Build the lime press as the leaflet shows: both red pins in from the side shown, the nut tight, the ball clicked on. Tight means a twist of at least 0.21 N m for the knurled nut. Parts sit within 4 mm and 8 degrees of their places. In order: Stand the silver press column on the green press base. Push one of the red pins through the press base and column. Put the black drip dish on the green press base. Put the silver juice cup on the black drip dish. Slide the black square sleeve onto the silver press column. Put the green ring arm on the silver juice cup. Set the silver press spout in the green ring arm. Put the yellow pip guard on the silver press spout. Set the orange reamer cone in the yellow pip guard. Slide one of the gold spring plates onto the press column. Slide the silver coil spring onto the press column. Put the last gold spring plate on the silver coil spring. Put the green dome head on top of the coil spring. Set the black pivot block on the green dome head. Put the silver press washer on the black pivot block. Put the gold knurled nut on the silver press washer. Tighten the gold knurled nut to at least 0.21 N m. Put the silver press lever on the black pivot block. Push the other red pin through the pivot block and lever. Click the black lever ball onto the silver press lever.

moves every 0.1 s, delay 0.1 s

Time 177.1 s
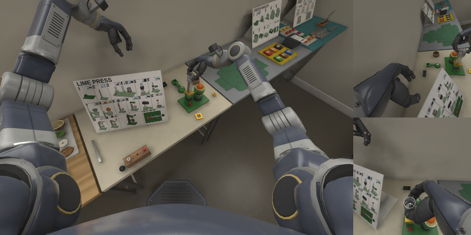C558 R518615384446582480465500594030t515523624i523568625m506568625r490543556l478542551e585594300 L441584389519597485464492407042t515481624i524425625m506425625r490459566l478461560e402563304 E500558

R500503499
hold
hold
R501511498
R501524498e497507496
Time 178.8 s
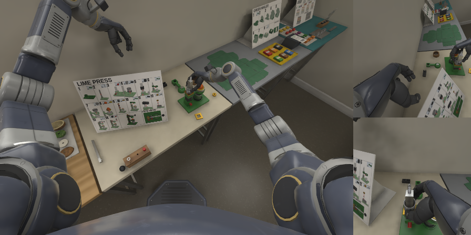C558 R518636384446582480465500594031t515522624i524569625m506568625r490543556l478542551e581601296 L441584389519597485464492407042t515481624i524425625m506425625r490459566l478461560e402564304 E500558

R500500498t500498500i500503500m500503500
Rt499497500i500504500m500504500
Rt500492500i500508500m500509500r500499502l500499501
Rt500495500r500497503l500500503
Ri500505500r500498506l500499504
Rr500499504
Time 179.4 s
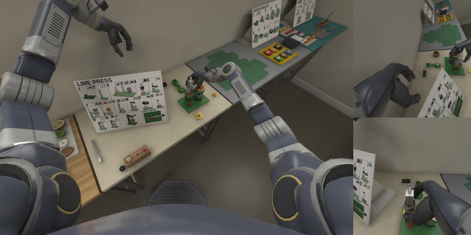C558 R518636384446582480465500594047t515515624i524577626m506577625r490541558l478541552e581602296 L441584389519597485464492407042t515481624i524425625m506425625r490459566l478461560e402564304 E500558

Rl501498505
Rr500500502l501498503
Rr500500502l501499503
Rr500500502
Rr500500502
Rr500500502l500500501
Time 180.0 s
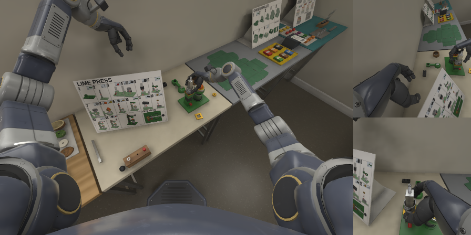C558 R518636384446582480465500594049t515515624i524579626m506579625r490540564l479539559e581602296 L441584389519597485464492407042t515481624i524425625m506425625r490459566l478461560e402564304 E500558

R502496500r500500502
R506489501
R510484502
R513481503
R512482503
R510484502
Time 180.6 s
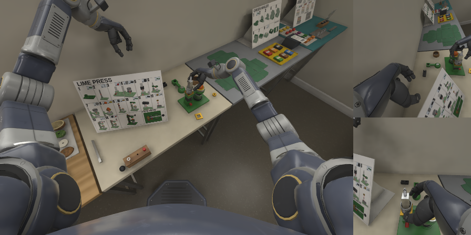C558 R522630385446582480465500594049t515515624i524579626m506579625r490540566l479539560e583599297 L441584389519597485464492407042t515481624i524425625m506425625r490459566l478461560e402564304 E500558

R507489501
hold
hold
hold
Rt500499500i500502500m500499500
Rt500493501i498508501m499491497
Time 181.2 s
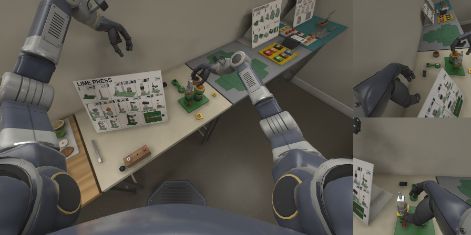C558 R524626387446582480465500594049t515515624i524579626m506579625r490540566l479539560e584597298 L441584389519597485464492407042t515481624i524425625m506425625r490459566l478461560e402564304 E500558

Rt500484501i495517501m499474480
Rt500478499i494519499m499468461
Rt500480498i494518497m500477457
hold
Rm501497491
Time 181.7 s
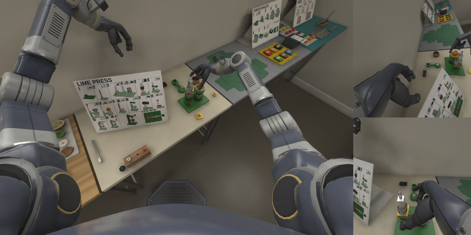C558 R524626387446582480465500594068t515490624i517603625m505544582r490540566l479539560e584597298 L441584389519597485464492407042t515481624i524425625m506425625r490459566l478461560e402564304 E500558

Ri499501500m501500495
hold
R501495498500503500500t500512501i499492501
R502488498499507499500t500516500i499488501e507495499
R503482497498511498500t500515498i500488500
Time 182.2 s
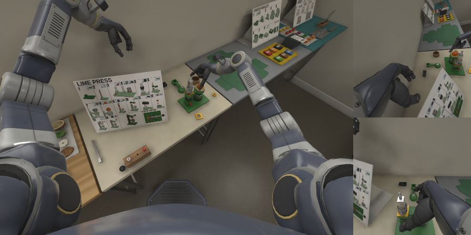C558 R525625386445582482468500595062t515495624i515599626m506544574r490540566l479539560e584597298 L441584389519597485464492407042t515481624i524425625m506425625r490459566l478461560e402564304 E500558

R504478497498515497500t500511493
R504480495498517497500t500511486i500491489
R503482494498518498500t501509491i500490490
R504487493498518498500t500503501i500493497m500500499r500500499l500500499
R504491491499518498500t500500499i500498493m499500500r500501500l501500500
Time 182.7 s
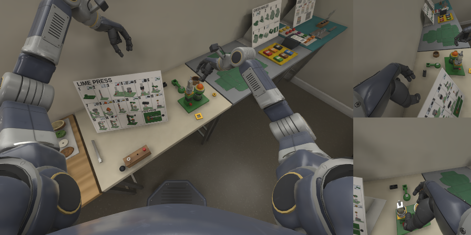C558 R526615385446584495498505600033t516514612i515581616m506544574r490540566l479539560e591595295 L441584389519597485464492407042t515481624i524425625m506425625r490459566l478461560e402564304 E500558

R504495490500518498500t500503494i500500499r500501500e506501495
R505499490500518498500t501508491i501496498m500500498r500500498l500500499e505502495
R505503489501518498500t500499497i500500497m500500501r500499500l499500500
R504507488501518499500t499499503i500497497m501500500r500500499l500500499
R504511487501518499500t500495501i500502495m500500501r500500501l500500501
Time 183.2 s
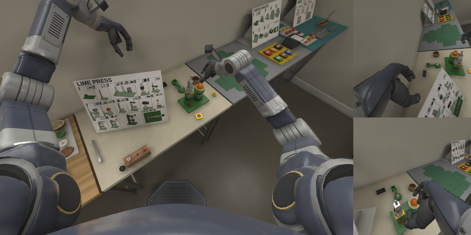C558 R529614381450586514532503595029t516517608i516578613m506544573r490540565l478539559e593597291 L441584389519597485464492407042t515481624i524425625m506425625r490459566l478461560e402564304 E500558

R503515487502518499500t500498499
R503518486503518499500r500500501
R503522485503518500500e491518488
R504526485503518501500
R504529485503518501500
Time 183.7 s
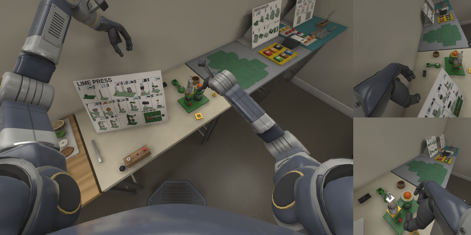C558 R532624375459585533562499578032t516514608i516580609m506544574r490540566l478539560e590607285 L441584389519597485464492407042t515481624i524425625m506425625r490459566l478461560e403563304 E500558

R502532485504517501500
R501534485504517501500e483521481
R501537484504518502500e483519481
R501540484505518503500e481519480
R501543484505517503500e480517480
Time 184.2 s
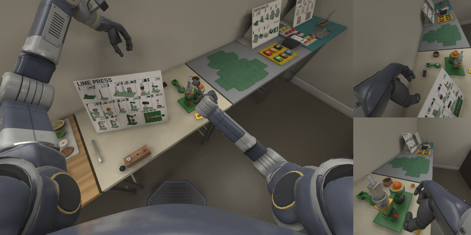C558 R533643368470580551584497553033t516514608i516580609m506544574r490540566l478539560e581619274 L441584389519597485464492407042t515481624i524425625m506425625r490459566l478461560e403563304 E500558

R500544485505516504500e480514483
R500540487504515504500e483510488
R500531489503511503500e487506494
R500519493502507502500
R500508497
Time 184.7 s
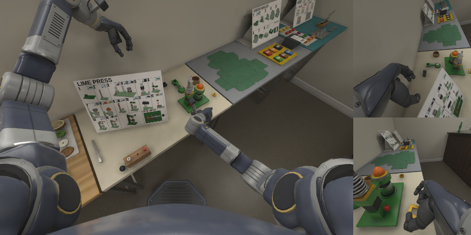C558 R533663362480575564595499530033t516514608i516580609m506544574r490540566l478539560e572626265 L441584389519597485464492407042t515481624i524425625m506425625r490459566l478461560e403564304 E500558

R501501499500501500500
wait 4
R501499499
hold
hold
R501510499500499500500
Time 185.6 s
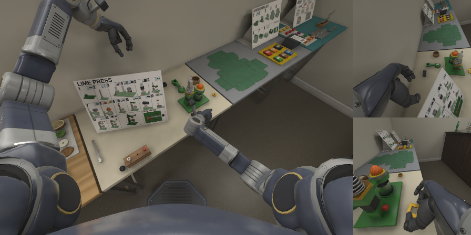C558 R533664362481574564596500528033t516514608i516580609m506544574r490540566l478539560e571627265 L441584389519597485464492407042t515481624i524425625m506425625r490459566l478461560e403564304 E500558

R501520499
R501520499500499501500
R501515499
R501513499
R501511499
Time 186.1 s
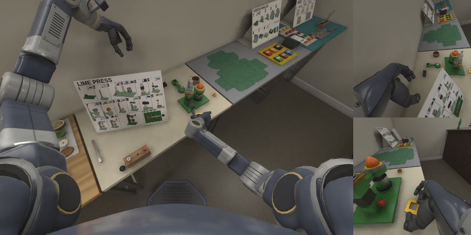C558 R534672362480574564595500530033t516514608i516580609m506544574r490540566l478539560e570627264 L441584389519597485464492407042t515481624i524425625m506425625r490459566l478461560e403564304 E500558

R501507499
R500504499500500500500
R500503499
hold
Rt501504498i501496498
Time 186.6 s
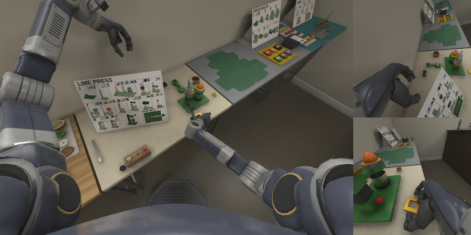C558 R534675362481575563595500530033t516514608i516580609m506544574r490540566l479539559e570627265 L441584389519597485464493407042t515481624i524425625m506425625r490459566l478461560e403564305 E500558

Rt501505498i501495498
hold
Rt500505499i500495500
Rt500504500i500495500
Rt500502500i500495500
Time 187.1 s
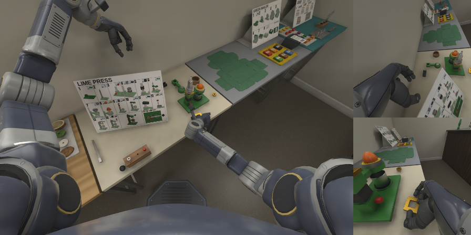C558 R534675362481575563595500530025t516519606i517574607m506544574r490540566l479539559e570627264 L441584389519597485464492407042t515481624i524425625m506425625r490459566l478461560e403564305 E500558

Rt500498500i500499500
Rt500502499i501496498m500500499r500500499l500500499
Rt500507498i501493497m500500497r500500497l500500497
Rt500509498i501491497l501500497
Rm500500497r500500497
Rt500510497i502489496m500500497r500500497l501501498
Rm500500497l500500498
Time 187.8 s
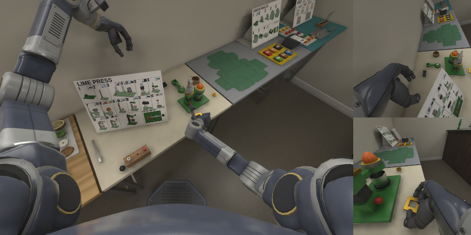C558 R534675362480575563595500530023t517520607i517572608m506544570r490540562l480539557e570627264 L441584389519597485464492407042t515481624i524425625m506425625r490459566l478461560e403564305 E500558

Rm500500497r500500497l500500498
Rm500500497r500500497l500500498
R499501499
R499492499m500500497r499501497l500501498e503499503
R499480500e504498503
R497469503501500500500e504497507
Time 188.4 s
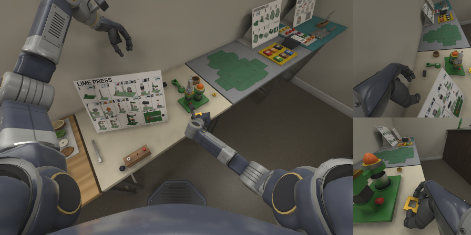C558 R534672362480575563595500530023t517520607i517572608m506544565r490540558l479540553e570627264 L441584389519597485464492407042t515481624i524425625m506425625r490459566l478461560e403563304 E500558

R494464505500499500500t500507498i501492498m500501498r500501499l500501499e503494514
R491457509500498500500t500508497i501491497e503491522
R488451512500498500500t500509497i501490497r500502499l500501499e502488528
R487448511500497499500t500510497e500487531
R488448509500497499500i502489496e500485530
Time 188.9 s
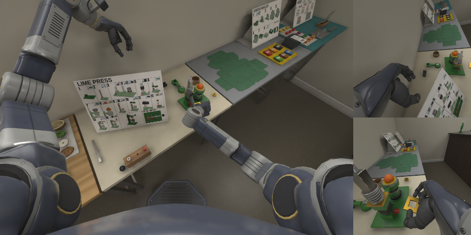C558 R529650366478575563595500533023t517520607i517572608m506545562r490542556l478542551e572624272 L441584389519597485464492407042t515481624i524425625m506425625r490459566l478461560e403564304 E500558

R489447508500496500500e499483529
R489447507500495500500e498482529
R489447507500494500500e498480530
R489449511500493500500e498478529
R488457520500490500500e499477526
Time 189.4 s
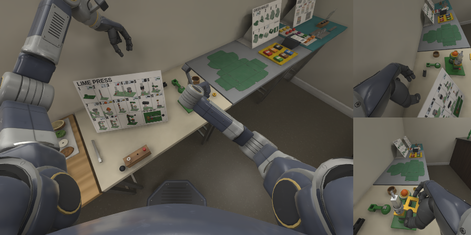C558 R522621371473575560591499541023t517520607i517572608m506545562r490542556l478542551e571614288 L441584389519597485464492407042t515481624i524425625m506425625r490459566l478461560e403564304 E500558

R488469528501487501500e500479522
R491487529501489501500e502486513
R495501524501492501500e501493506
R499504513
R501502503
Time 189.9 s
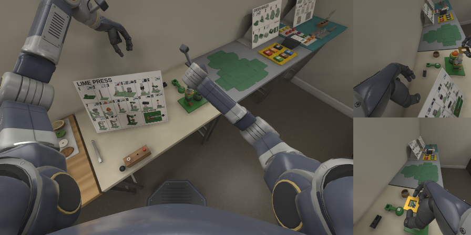C558 R516612384462575555582500557023t517520607i517572608m506545562r490542556l478542551e571605297 L441584389519597485464492407042t515481624i524425625m506425625r490459566l478461560e403563304 E500558

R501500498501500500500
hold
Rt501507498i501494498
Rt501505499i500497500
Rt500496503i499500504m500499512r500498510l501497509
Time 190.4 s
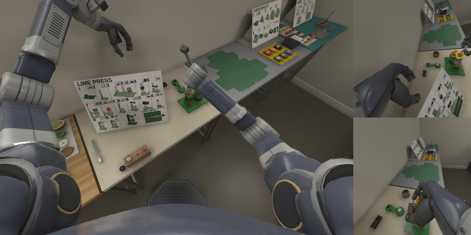C558 R516612385462574555582500557006t517531604i519560604m506545562r490542556l478542551e571606298 L441584389519597485464492407042t515481624i524425625m506425625r490459566l478461560e403564304 E500558

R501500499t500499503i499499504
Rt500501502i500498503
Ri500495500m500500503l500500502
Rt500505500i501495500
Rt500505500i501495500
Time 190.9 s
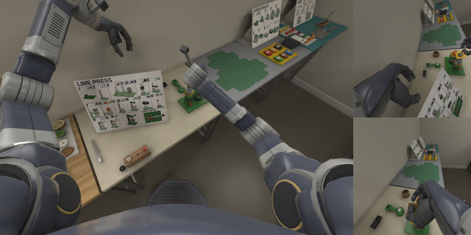C558 R516613385462574555582500557003t518533606i518557608m506543574r490540566l479539560e571606297 L441584389519597485464492407042t515481624i524425625m506425625r490459566l478461560e403564304 E500558

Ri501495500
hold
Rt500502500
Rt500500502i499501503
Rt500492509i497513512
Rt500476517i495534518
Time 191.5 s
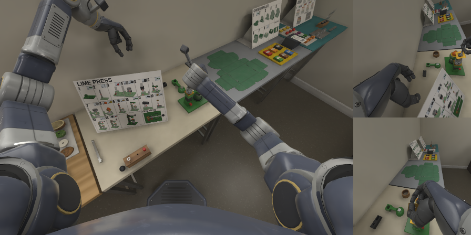C558 R516613385462574555582500557000t518538607i519552609m506543574r490540566l479539560e571606297 L441584389519597485464492407042t515481624i524425625m506425625r490459566l478461560e403564304 E500558

Rt498458515i496547512
Rt498461507
Rt499477500i501517498
Rt499489498i501507498
hold
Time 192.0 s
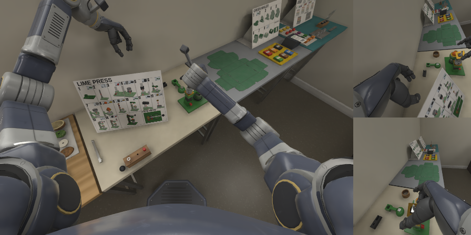C558 R516613385462574555582500557065t516492624i514601625m506543574r490540566l479539560e571606297 L441584389519597485464492407042t515481624i524425625m506425625r490459566l478461560e403564304 E500558

hold
R500500499499500496500t500510501i500489501
R499500499498500492500t500511501
R498500498498500488500t500514501i500488501
R497500497497500485500t500512500i500488500
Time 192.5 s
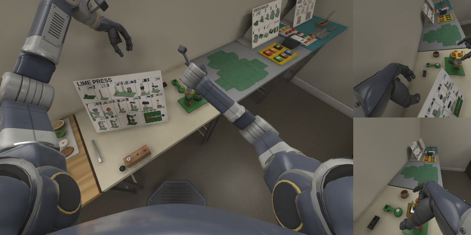C558 R516613385467577554582496557058t515497624i515595625m506543574r490540566l479539560e570604299 L441584389519597485464492407042t515481624i524425625m506425625r490459566l478461560e402564304 E500558

R497500498497500484500t500510500i500495500
R497501498497500483500t500505500i500496500
R497502497497500483500i500499500e489486513
R497501498497500484500t500506500i500492500m500500499r500500499l500500499
R498501498497500484500t500501500i500498500m500501500r500499500
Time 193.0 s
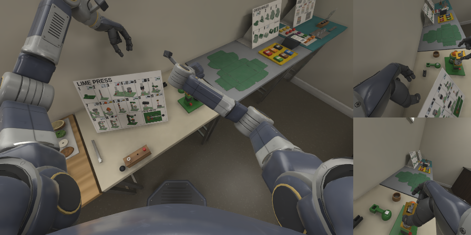C558 R515614384492586550577474558041t515509625i515586625m506543574r490540566l479539560e565598305 L441584389519597485464492407042t515481624i524425625m506425625r490459566l478461560e403563304 E500558

R498500498497500485500t500509500i500492500m500500498r500500498l500500499
R498500498498500488500t500499500i500502500m500500501r500500501l500500501
R499501498498500492500l500500501
R500500498499500496500m500500501r500500501
hold
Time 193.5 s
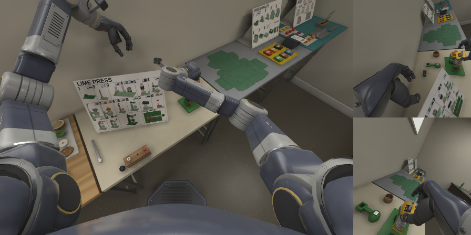C558 R515614383513588545569459560035t515512625i515582626m506543574r490540566l478539560e559594309 L441584389519597485464492407042t515481624i524425625m506425625r490459566l478461560e403563304 E500558

hold
hold
R503504499502498503500
R504507498503497505500
R505508497503497505500
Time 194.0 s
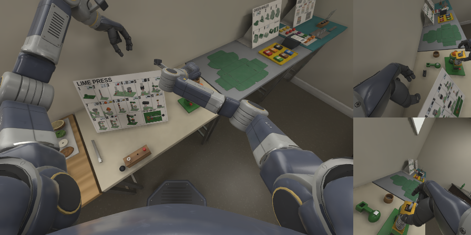C558 R515616383511588547569459560038t515511625i515583625m506544574r490540566l478539560e560594308 L441584389519597485464492407042t515481624i524425625m506425625r490459566l478461560e403563304 E500558

R505508497502498504500
R504508498
R503507498
R502504499
hold
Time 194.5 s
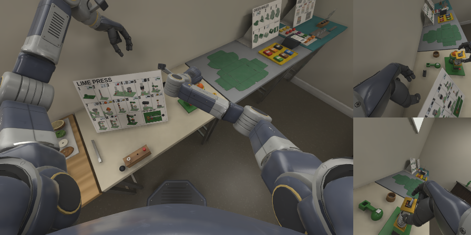C558 R516620383506587549569461561038t515511625i515583625m506544574r490540566l478539560e563598305 L441584389519597485464492407042t515481624i524425625m506425625r490459566l478461560e403563304 E500558

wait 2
Rt500505500i500495500
hold
Rt500505500i500495500
Rt500504500i500495500
Rt500504500i500495500
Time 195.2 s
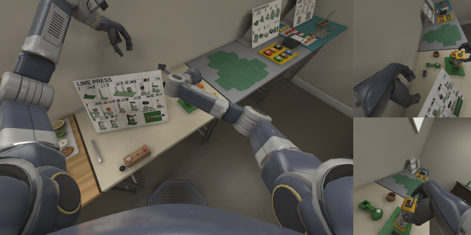C558 R516620383506587549569461561031t515515625i515579626m506544574r490540566l478539560e564599305 L441584389519597485464492407042t515481624i524425625m506425625r490459566l478461560e403563304 E500558

Ri500495500
Rt500504500i500495500
Rt500501500i500494500
Rt500503499i500497499
Rt500508498i501492498m500500498r500500498l501500498
Rt500514497i501488497m500500497r500500497
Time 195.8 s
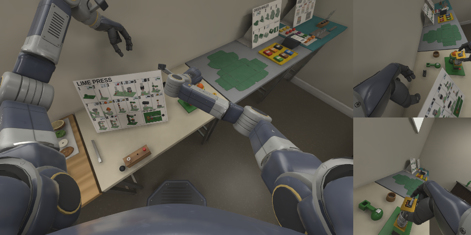C558 R516620383506587549569461561025t515518625i515572626m506543574r490540566l478539560e564599305 L441584389519597485464492407042t515481624i524425625m506425625r490459566l478461560e403563304 E500558

Rt501515497i502486497m500500497r500500497l501500497
R501499498t501515497m500500497r500500497l501500497
Rm500500497r500500497
Ri501486497m500500497r500500497l501500498
Rm500500497r500500497l500500498
